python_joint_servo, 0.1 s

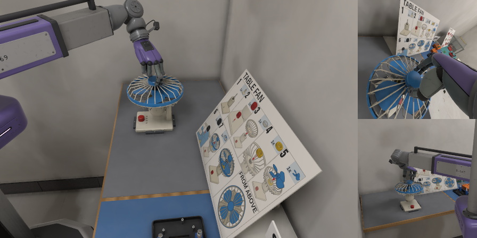R joints -61 94 135 -37 -100 97, 438 480 200, 0 0 -100, 77 -64 0, 42, tips 15 16 122, 24 74 123, 7 73 123, -8 29 64, -17 31 56. Torso joints 710. Camera 717 -220 596, -21 77 -61, 96 27 1
arm.servo_j([-1.071, 1.638, 0.135, -0.641, -1.744, 1.685])
arm.gripper.move(0.042)
arm.move_thumb(0.015, 0.016, 0.122)
arm.move_index(0.024, 0.074, 0.123)
arm.move_middle(0.007, 0.073, 0.123)
arm.move_ring(-0.008, 0.029, 0.064)
arm.move_little(-0.017, 0.031, 0.056)
torso.move(0.710)

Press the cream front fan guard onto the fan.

arm.servo_j([-1.072, 1.625, 0.136, -0.638, -1.736, 1.693])
arm.gripper.move(0.027)
arm.move_thumb(0.016, 0.037, 0.117)
arm.move_index(0.022, 0.062, 0.121)
arm.move_middle(0.007, 0.063, 0.120)
arm.move_ring(-0.008, 0.029, 0.063)
arm.move_little(-0.016, 0.031, 0.057)
